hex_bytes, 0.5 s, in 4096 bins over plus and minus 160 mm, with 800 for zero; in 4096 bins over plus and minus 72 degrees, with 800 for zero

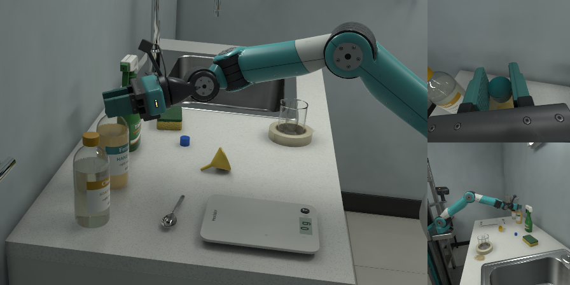R -176 466 1160, -95 21 -23, -23 0 97, 30. Camera 647, 3 42 91, 100 -7 0

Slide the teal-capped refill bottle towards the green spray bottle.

7EF80280480080080042A
